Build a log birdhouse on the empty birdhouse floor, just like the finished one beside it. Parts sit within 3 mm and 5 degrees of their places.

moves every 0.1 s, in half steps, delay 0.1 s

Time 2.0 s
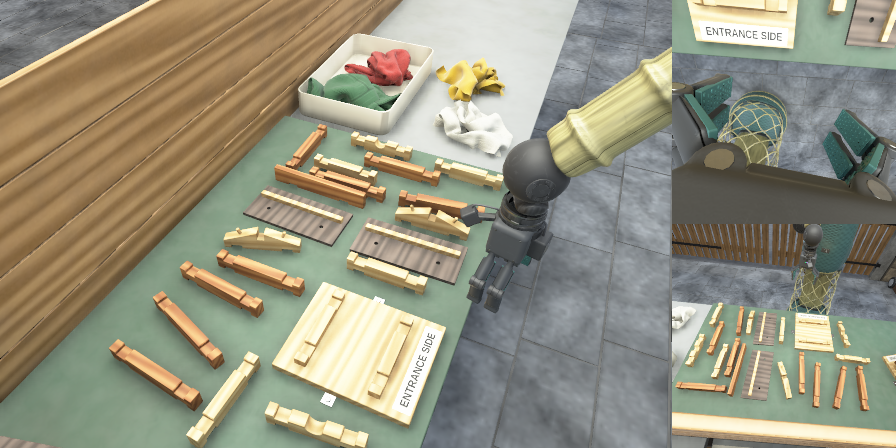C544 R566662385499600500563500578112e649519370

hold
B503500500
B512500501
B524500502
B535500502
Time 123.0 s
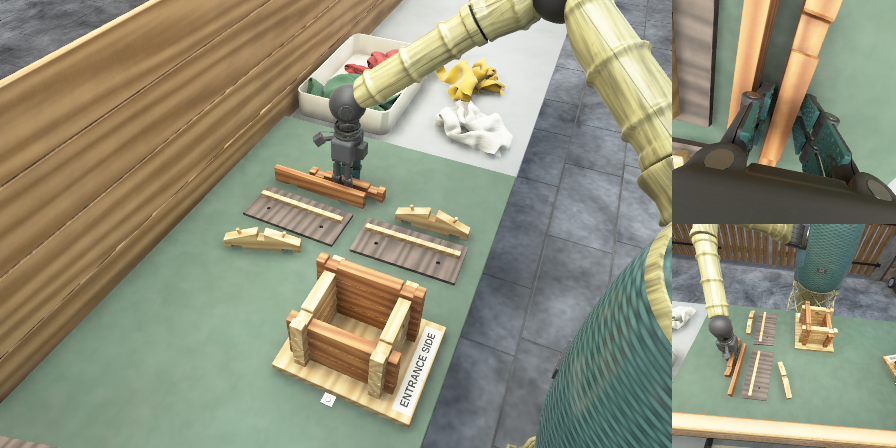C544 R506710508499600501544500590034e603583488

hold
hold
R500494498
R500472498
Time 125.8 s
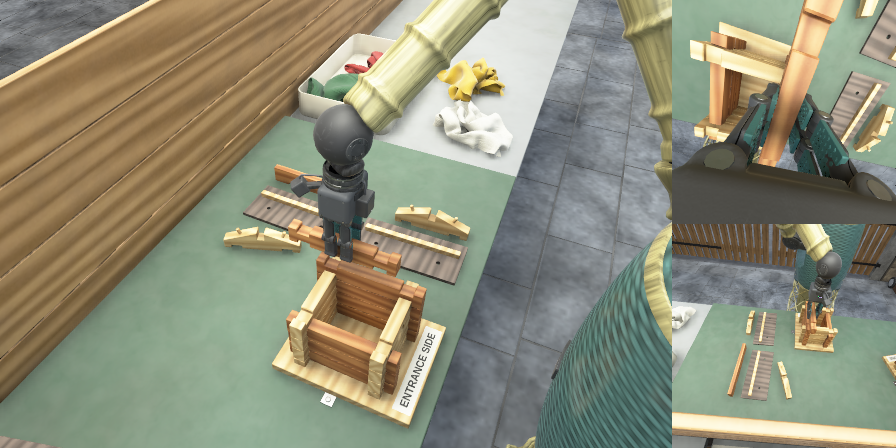C544 R501660403499600501544499590023e592535445

R495506395e453486442
R495516401e451492441
R494524411e451498447
R496532437
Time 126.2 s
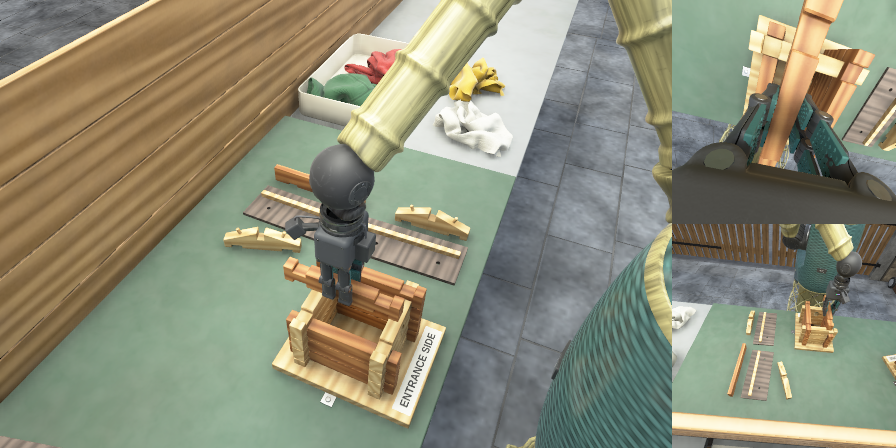C544 R500663381499600501544499590023e583531432

R499536468
R499524488
R500508496
hold
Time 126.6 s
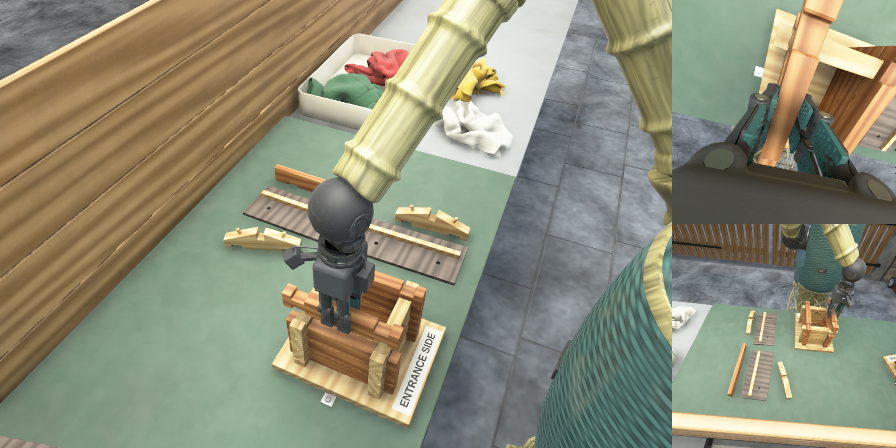C544 R500669374499600500544500590023e575532425

hold
R502516500
R502532498
R502534498
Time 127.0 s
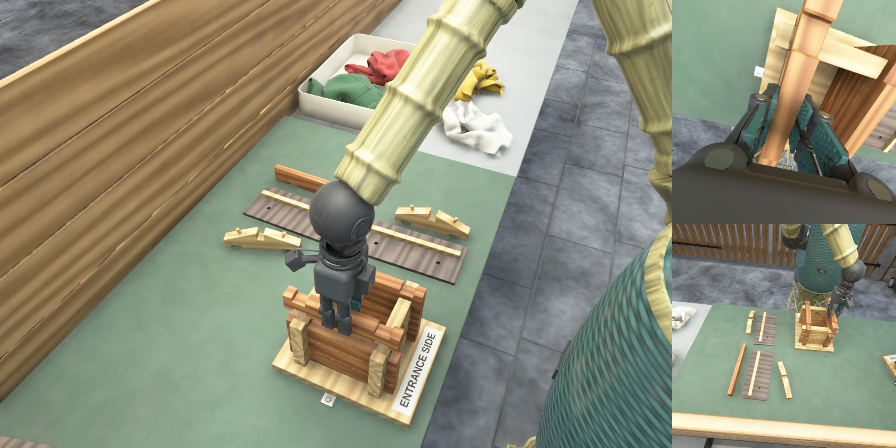C544 R500671374499600500544500590023e574532425

R500526500
R500520500e486510499
R500518500e488508501
R500512500
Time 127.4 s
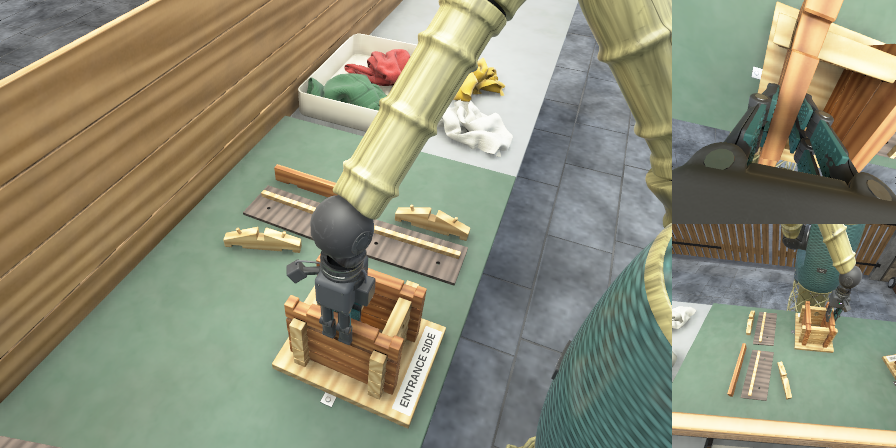C544 R500677374499600500544500590023e570534424

R500508500500500500516
hold
hold
hold
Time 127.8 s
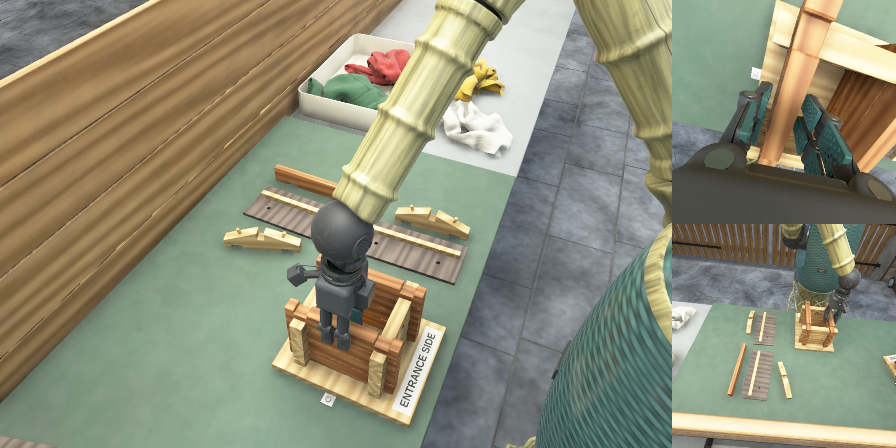C544 R500678374499600500544500590040e569535423

R500494500
R500466500
R497438506
R483432531500498500500e543492538
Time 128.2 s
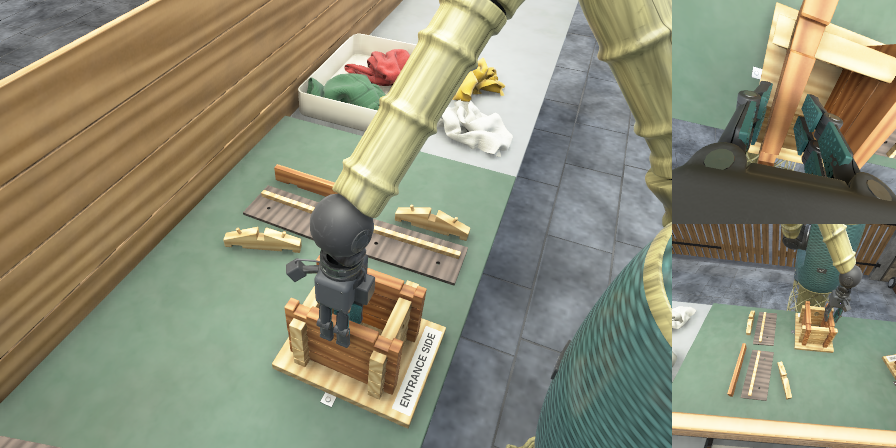C544 R500674374499600500544500590039e571534424

R467442559500494500507e535510557
R454466582500492498500e520524562
R450486592500492498500e509534559
R447496594500490500500e501538556
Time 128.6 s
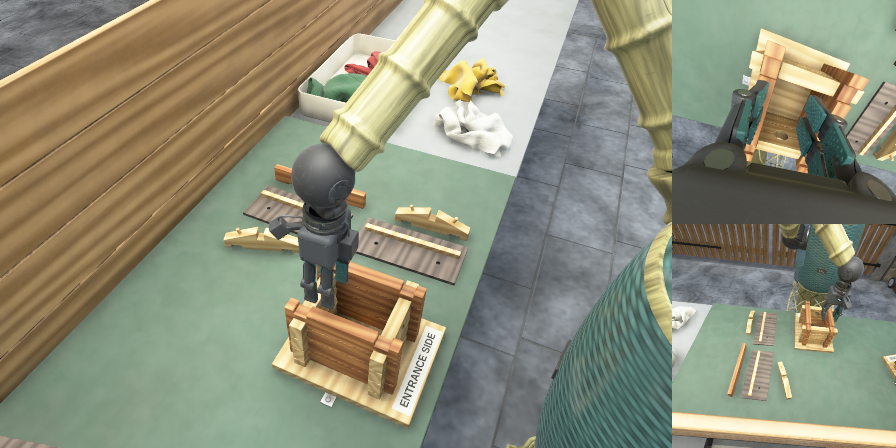C544 R493663388500600500540500592046e578535434

R447502596500490500500e497540552
R447508596500490500500e492540547
R447512596502490500500e490544543
R447512594502490500500e488544539
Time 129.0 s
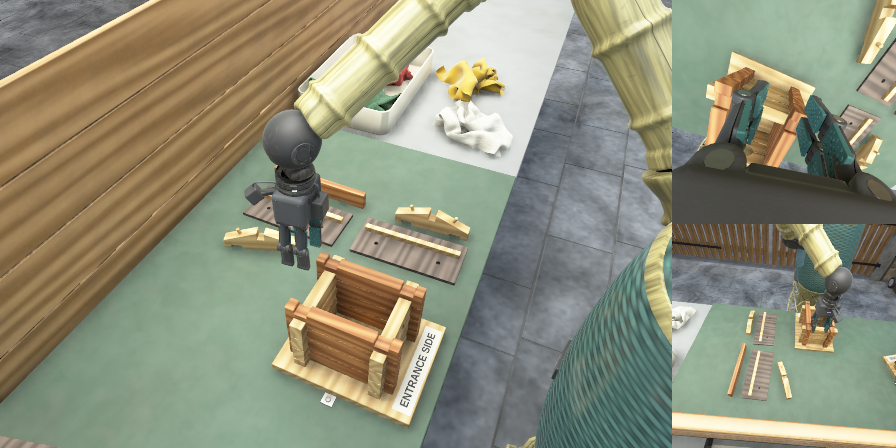C544 R482664409500600499533501594046e578544446

R448514592502490500500e487546537
R447518594502490502500e483546535
R450526592500490502500e481550532
R450532590500490500500e477554530
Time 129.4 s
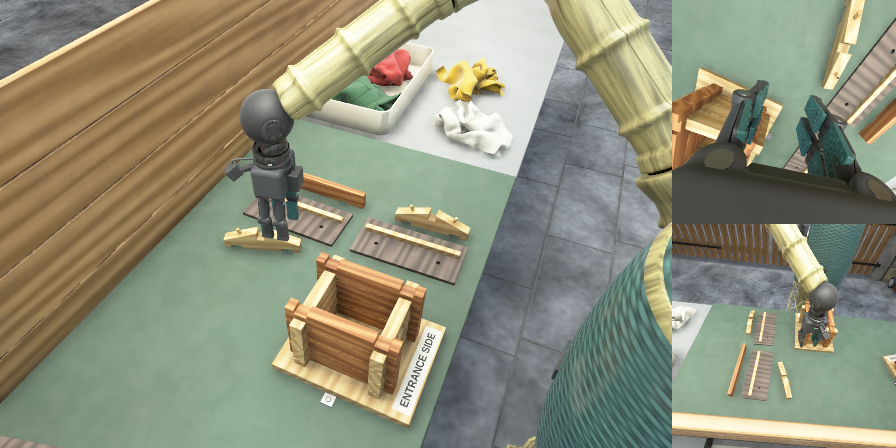C544 R470667429500600500526500596046e575554455

R450538588502490500500e472558526
R450546584502490502500e470558523
R457558576502490502500e468562521
R466570561502492500500e468562517
